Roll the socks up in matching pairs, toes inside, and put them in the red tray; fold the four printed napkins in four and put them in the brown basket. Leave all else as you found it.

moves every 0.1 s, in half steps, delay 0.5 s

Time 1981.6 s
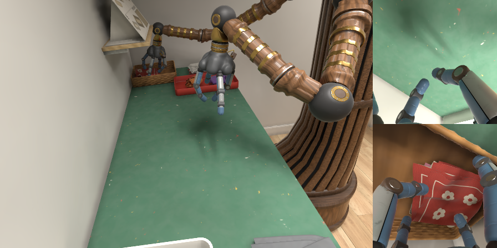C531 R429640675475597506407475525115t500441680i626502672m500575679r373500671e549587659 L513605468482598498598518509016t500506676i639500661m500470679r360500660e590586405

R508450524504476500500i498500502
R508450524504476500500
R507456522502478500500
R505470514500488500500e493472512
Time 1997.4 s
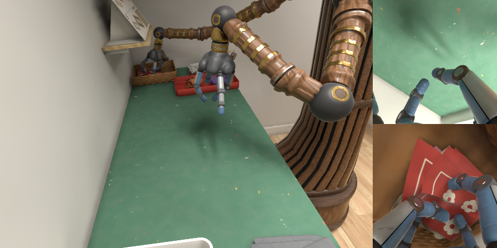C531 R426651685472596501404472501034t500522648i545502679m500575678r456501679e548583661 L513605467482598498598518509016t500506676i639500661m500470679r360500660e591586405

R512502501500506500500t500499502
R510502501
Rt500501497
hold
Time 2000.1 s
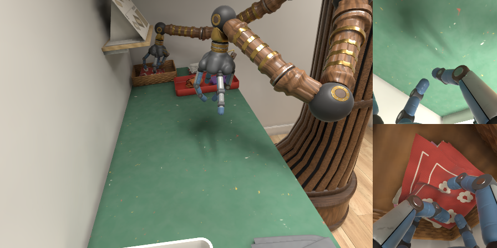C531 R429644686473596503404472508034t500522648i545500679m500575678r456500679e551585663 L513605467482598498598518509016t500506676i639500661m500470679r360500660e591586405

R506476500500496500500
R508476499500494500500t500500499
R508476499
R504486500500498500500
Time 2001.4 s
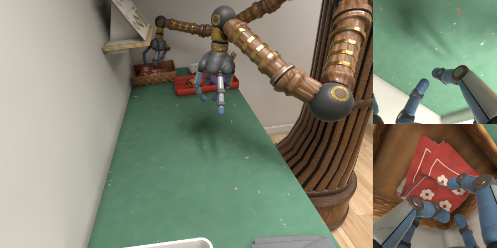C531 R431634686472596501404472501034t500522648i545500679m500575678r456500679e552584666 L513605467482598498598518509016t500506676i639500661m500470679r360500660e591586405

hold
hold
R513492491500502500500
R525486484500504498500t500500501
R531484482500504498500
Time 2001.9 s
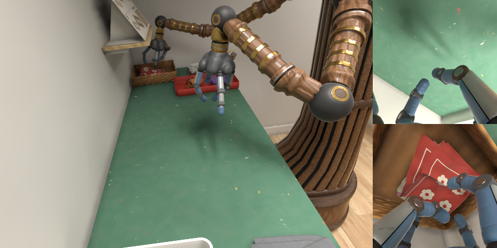C531 R431634686472596502404472501033t500522646i545500679m500575678r456500679e552584666 L513605467482598498598518509016t500506676i639500661m500470679r360500660e591586405

R529484482500504498500t500499502e514514505
R529484482500504498500t500499502
R529484482500504498500t500499502
R529484480500504498500t500499502
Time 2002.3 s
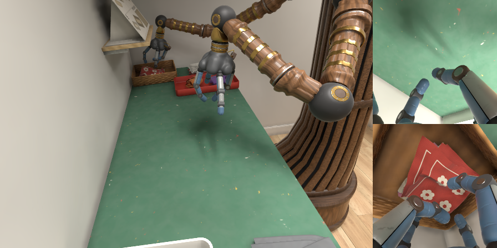C531 R433632684473596502404473502033t500522646i545500679m500575678r456500679e554587666 L513605467482598498598518509016t500506676i639500661m500470679r360500660e591586405

R527486482500504498500t500500501
R517492491t500501497
hold
hold
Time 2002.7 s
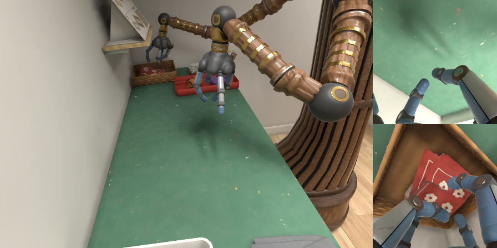C531 R439629680473596503404473505034t500521649i545500679m500575678r456500679e558591667 L513605467482598498598518509016t500506676i639500661m500470679r360500660e590586405

Rt500500499
Ri491500501m500497501r508500501
Ri493500501m500497500r507500501
Rt500500501i493500501m500498500r507500501
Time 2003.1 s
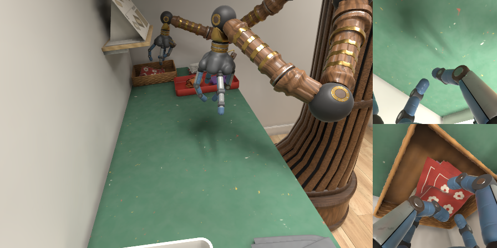C531 R443628678474597504404474507034t500522647i545500679m500575678r456500679e560594667 L513605467482598498598518509016t500506676i639500661m500470679r360500660e590586405

Ri493500501r507500501
Rt500500502i493500501r507500501
Rt500499502i493500501r507500501
Rt500499502i491500499r509500499
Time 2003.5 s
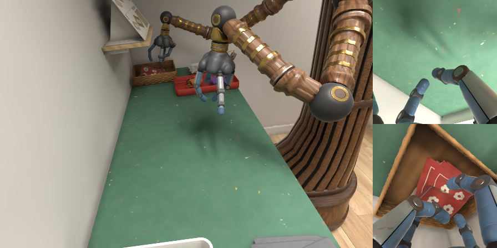C531 R443628678474597504404474507032t500522646i540500680m500573679r460500680e560593667 L513605467482598498598518509016t500506676i639500661m500470679r360500660e590586405

Rt500499503i490500498r511500498
Rt500499503i490500498r510500497
hold
Ri496500499r503500499
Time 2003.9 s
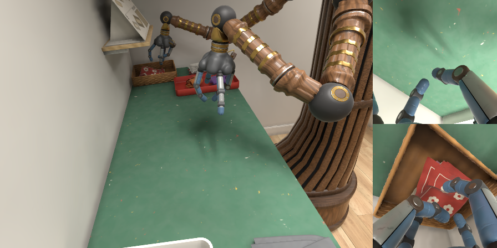C531 R443628678474597504404474507031t500522648i532500681m500572679r468500682e560593667 L513605467482598498598518509016t500506676i639500661m500470679r360500660e590586405

hold
hold
R496514494496498500500
R489530491492496499500
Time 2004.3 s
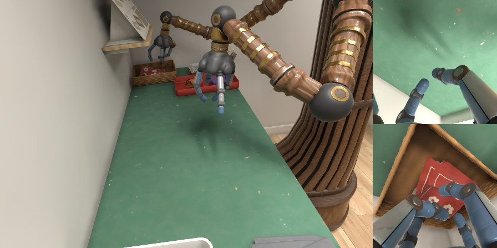C531 R443628678474597504404474507032t500520652i521500680m500572679r479500679e560593667 L513605467482598498598518509016t500506676i639500661m500470679r360500660e590586405

R489536491490496497500
R487534491492494499500
R487534491492494501500
R489536491492494499500
R489536491492494499500
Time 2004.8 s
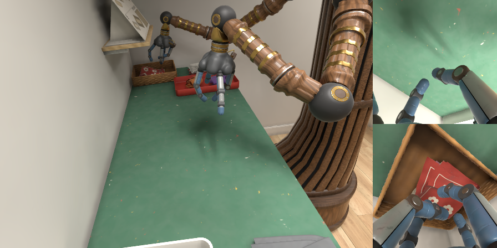C531 R442630677475597501403475506032t500520652i520500679m500572679r480500679e559593666 L513605467482598498598518509016t500506676i639500661m500470679r360500660e590586405

R489534491492496501500
R496524494494498500500
R500512498496498500500
R502508500
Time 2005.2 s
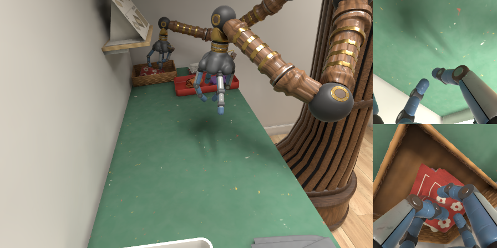C531 R439638675477597494403477504032t500520652i520500679m500572679r480500679e556592664 L513605467482598498598518509016t500506676i639500661m500470679r360500660e590586405

R504508500498500500500
R504510500496500500500
R502510500
R502510500498500502500
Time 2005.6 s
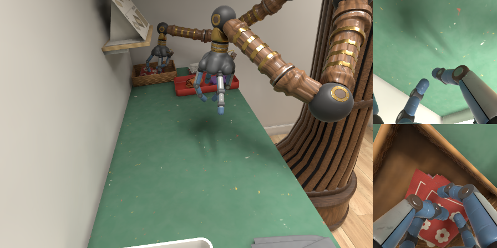C531 R437645674478597488402478502032t500520652i520500679m500572679r480500679e554591662 L513605467482598498598518509016t500506676i639500661m500470679r360500660e590586405

R502508498498500500500
R502504500498502500500
R502500500
hold
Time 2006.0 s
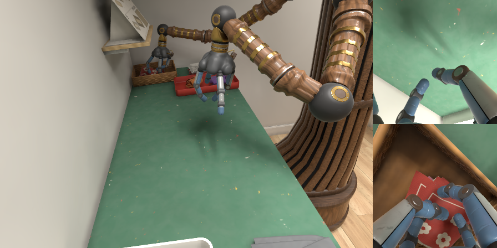C531 R437648674478596485402478502032t500520652i520500679m500572679r480500679e554591662 L513605467482598498598518509016t500506676i639500661m500470679r360500660e590586405

hold
hold
Rr493500500
hold
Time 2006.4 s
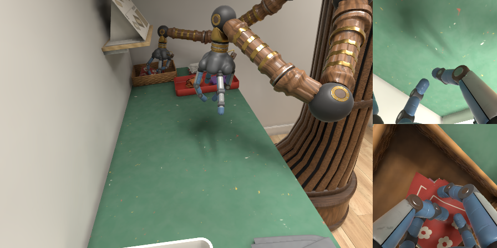C531 R437650674478596484403478503032t500520652i520500679m500572679r480500679e554591662 L513605467482598498598518509016t500506676i639500661m500470679r360500660e590586405

Rr493500500
Rr493500500
Rr493500499
Rr492500500
Rr490500501
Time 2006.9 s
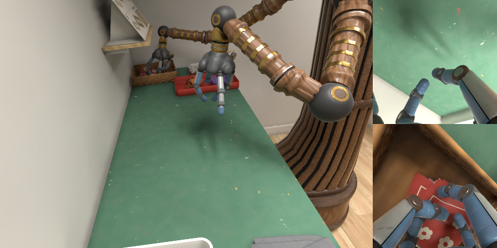C531 R437650674478596484403478503032t500520652i520500679m500572679r476500678e554591662 L513605467482598498598518509016t500506676i639500661m500470679r360500660e590586405

Rr491500501
Rr494500501
hold
hold
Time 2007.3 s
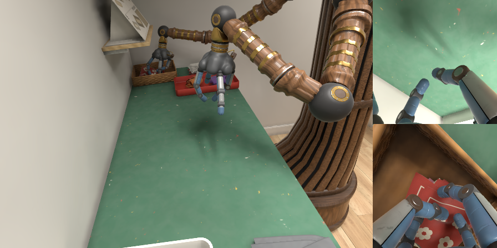C531 R437650674478596484403478503032t500520652i520500679m500572679r469500678e554591662 L513605467482598498598518509016t500506676i639500661m500470679r360500660e590586405

hold
R502498500506498500500
R502498500512498499500
R502498500516500497500
R502496500516500497500
R502498500512500497500
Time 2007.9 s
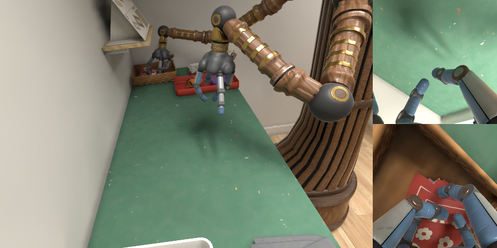C531 R437650674478596484403478503032t500520652i520500679m500572679r462500678e554591662 L513605467482598498598518509016t500506676i639500661m500470679r360500660e590586405

R502500500510500497500
R502500500508500497500
R502500498508500497500
R502502498510500497500
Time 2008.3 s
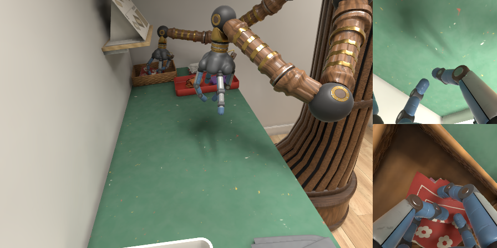C531 R437650674479598493402479501032t500520652i520500679m500572679r461500679e554592661 L513605467482598498598518509016t500506676i639500661m500470679r360500660e590586405

R502500498508500497500
Re492488501
R502498500502500500500
hold
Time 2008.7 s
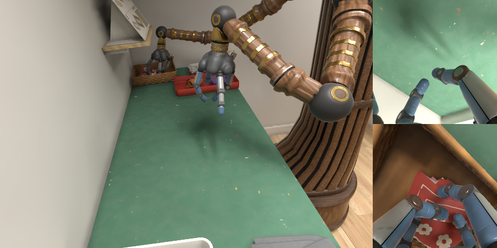C531 R437650675481598500402481499032t500520652i520500679m500572679r461500679e553591660 L513605467482598498598518509016t500506676i639500661m500470679r360500660e590586405

hold
hold
R498498498
R494496496500502498500
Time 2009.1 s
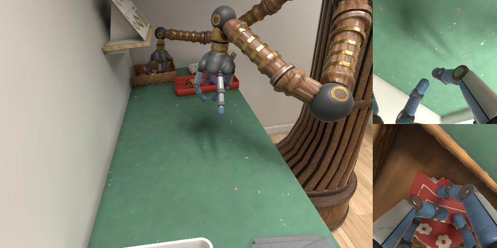C531 R437651674483598504401483498032t500520652i520500679m500572679r461500679e553591660 L513605467482598498598518509016t500506676i639500661m500470679r360500660e590586405

R492496497
R490496495500500498500
R492500495500500496500
R492496497
R492496497498502498500
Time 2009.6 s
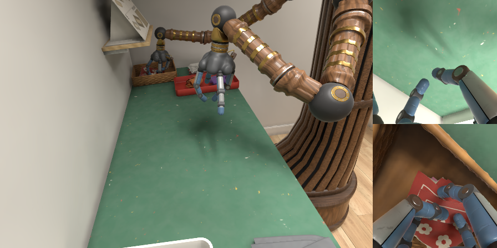C531 R436651674483598505401483499032t500520652i520500679m500572679r461500679e551589660 L513605467482598498598518509016t500506676i639500661m500470679r360500660e591586405

R492498497
R492498497500500498500
R494498496500500498500
R496496496
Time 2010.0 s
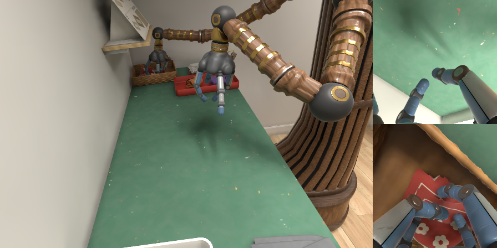C531 R434651674486599504401486499032t500520652i520500679m500572679r461500679e547585658 L513605467482598498598518509016t500506676i639500661m500470679r360500660e590586405

hold
hold
hold
hold
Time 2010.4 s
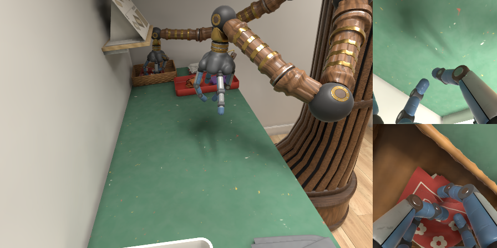C531 R431651673488599503401488500032t500520652i520500679m500572679r461500679e544581656 L513605467482598498598518509016t500506676i639500661m500470679r360500660e590586405

R502498500500500498500
R500498500498500494500
R500498500498500494500
R502498498498500494500
hold
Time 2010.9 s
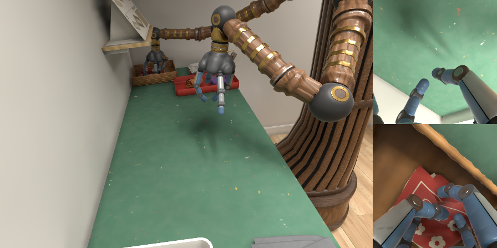C531 R431650673488599503401488500032t500520652i520500679m500572679r461500679e543581656 L513605467482598498598518509016t500506676i639500661m500470679r360500660e591586405

R504498500
hold
hold
hold
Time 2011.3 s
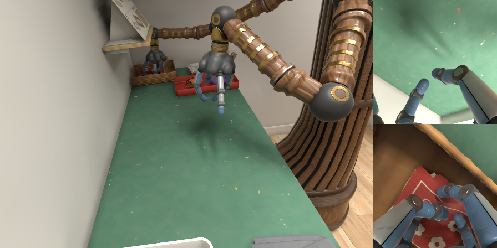C531 R430651673491600502400491500032t500520652i520500679m500572679r461500679e539575653 L513605467482598498598518509016t500506676i639500661m500470679r360500660e591586405

Rm500513500
Rm500515499
Rm500514499
Rm500510500
hold
Rm500506500
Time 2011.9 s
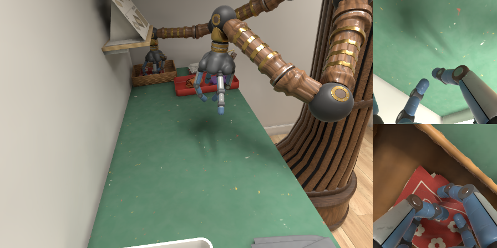C531 R430651673492600502400492501033t500520652i520500679m500572679r461500679e539575653 L513605467482598498598518509016t500506676i639500661m500470679r360500660e591586405

Rm500503500
hold
Rt500501499m500502500
hold
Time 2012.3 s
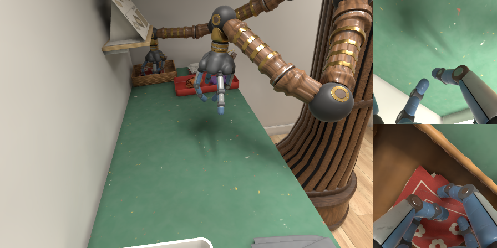C531 R430651673492600502400492501048t500520652i520500679m500588679r461500679e539575653 L513605467482598498598518509016t500506676i639500661m500470679r360500660e591586405

hold
Rt500501497
Rt500500497
Rt500500497
Rt500500498r507500501
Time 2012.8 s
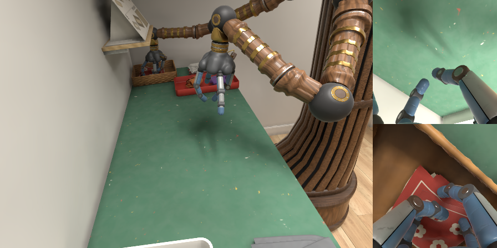C531 R430651673492600502400492501051t500521651i520500679m500591679r461500679e539575653 L513605467482598498598518509016t500506676i639500661m500470679r360500660e591586405

hold
Rr507500501
Rr507500501
Rt500500501r507500500
Rt500500502r507500500
Rr508500500
Rt500499502r509500499
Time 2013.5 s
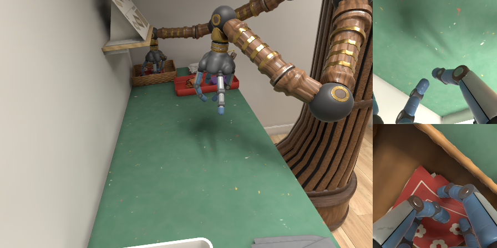C531 R430651673492600502400492501050t500522647i520500679m500591679r465500680e539575653 L513605467482598498598518509016t500506676i639500661m500470679r360500660e591586405

Rt500499503r510500498
Rt500499503
hold
hold
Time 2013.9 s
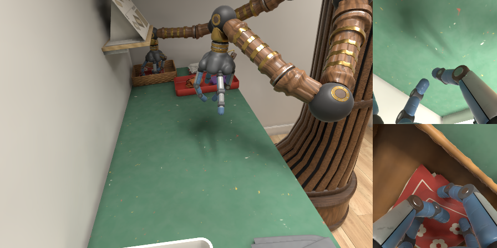C531 R430650673492600502400492501050t500522648i520500679m500591679r472500681e539575653 L513605467482598498598518509016t500506676i639500661m500470679r360500660e590586405

hold
hold
R504496500490502501500
R504494502480502501500
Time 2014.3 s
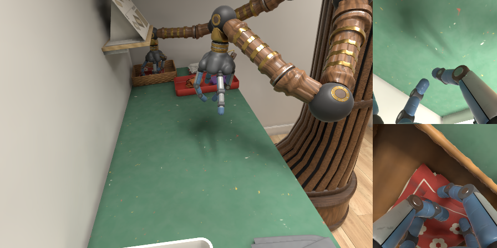C531 R430651673492600502400492501051t500521652i520500679m500592679r482500679e539575653 L513605467482598498598518509016t500506676i639500661m500470679r360500660e591586405

R502492502478500501500
R504492502482500501500
R504488500490500505500
R506486500501500508500
R508486497507500508500
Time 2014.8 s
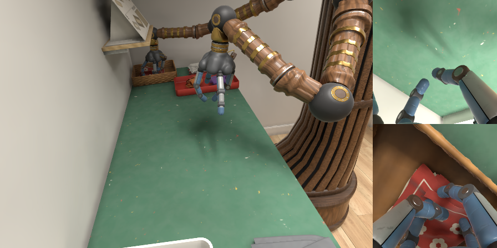C531 R430650673492600497400492502051t500521652i520500679m500592679r482500679e538573654 L513605467482598498598518509016t500506676i639500661m500470679r360500660e591586405

R508486497507500508500
R506486498507502508500
R504486500507502508500
R504486498507500508500
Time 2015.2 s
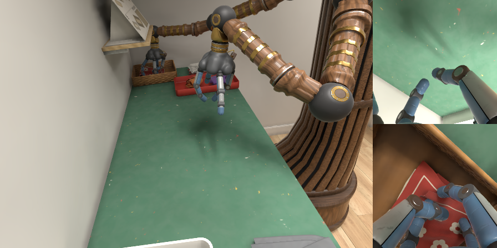C531 R430649673490599486401490502052t500521652i520500679m500592679r483500679e540574656 L513605467482598498598518509016t500506676i639500661m500470679r360500660e591586405

R506486498507500508500
hold
hold
R502498500500500500500
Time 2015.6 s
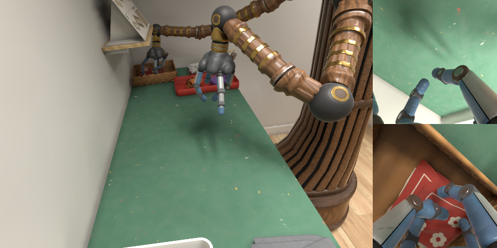C531 R431646673484598492401484503052t500521652i520500679m500592679r483500679e546582659 L513605467482598498598518509016t500506676i639500661m500470679r360500660e591586405

hold
hold
R506504496504494504500
R509512489510488507500
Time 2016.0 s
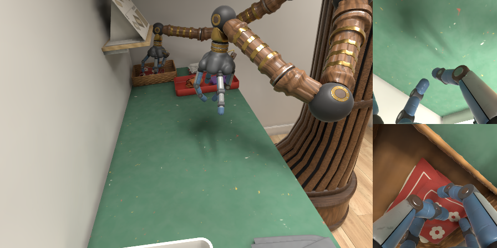C531 R431644673480598496402480502052t500521652i520500679m500592679r483500679e548585659 L513605467482598498598518509016t500506676i639500661m500470679r360500660e590586405

R511516487512486507500
R507514488510488507500
R503512492508492505500
R504510498
R502506502504500502500
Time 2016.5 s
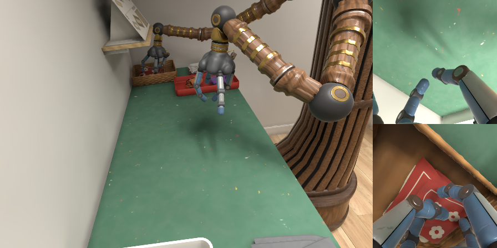C531 R431645672478598497402478498052t500521652i520500679m500592679r483500679e551589660 L513605467482598498598518509016t500506676i639500661m500470679r360500660e590586405

R502506500
R504506498502500500500
R504506498502502500500
R504504498502510500500
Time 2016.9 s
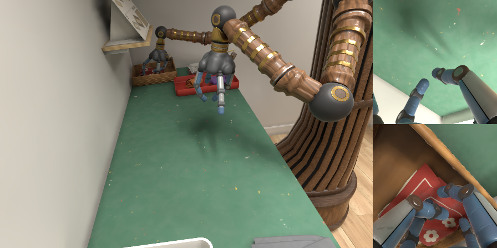C531 R432648670474596503404474489052t500521652i520500679m500592679r483500679e554594659 L513605467482598498598518509016t500506676i639500661m500470679r360500660e590586405

R504502498500520500500i501500500e496496496
R506500496500524500500
R506500496502524500500i504500501
R506500496502524500500i505501501
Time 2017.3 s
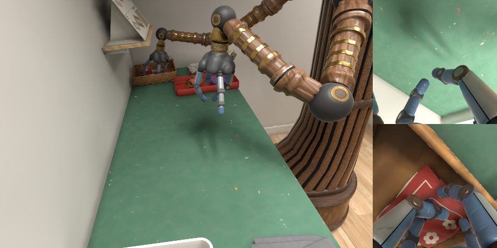C531 R432650670474596505404474489052t500521652i520500679m500592679r483500679e555594659 L513605467482598498598518509016t500506676i639500661m500470679r360500660e590586405

R506502496500524500500i506501502
R506502494500524500500i507501502
R504502494502524500500i506500503
R504502496502524500500i504500502
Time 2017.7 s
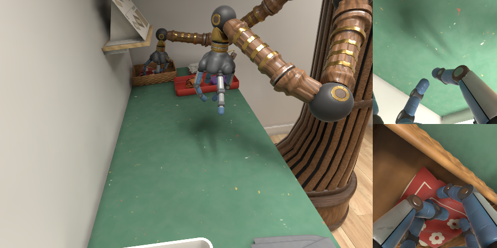C531 R433650671475596508403474503052t500521652i518500678m500592679r483500679e555595658 L513605467482598498598518509016t500506676i639500661m500470679r360500660e590586405

R504502496502522500500i502499502
R504500496502514500500i498498500
Ri495498498
Ri493498496
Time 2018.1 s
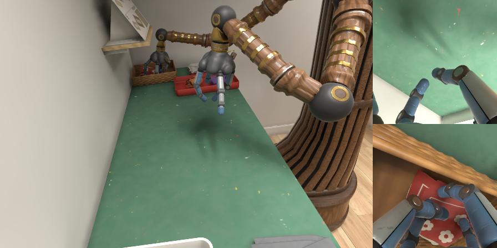C531 R434650670476596511406474520052t500521652i521501679m500592679r483500679e554596656 L513605467482598498598518509016t500506676i639500661m500470679r360500660e590586405

Ri494498496
Ri497499497
Ri501499499
Ri506500502
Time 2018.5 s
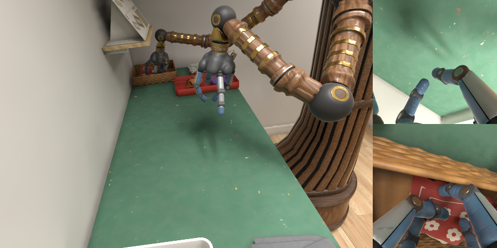C531 R434650670477596514409474532052t500521652i522500681m500592679r483500679e554596655 L513605467482598498598518509016t500506676i639500661m500470679r360500660e590586405

R502500500502500500500i511501505
Ri513501506
Ri512501505
Ri508500504
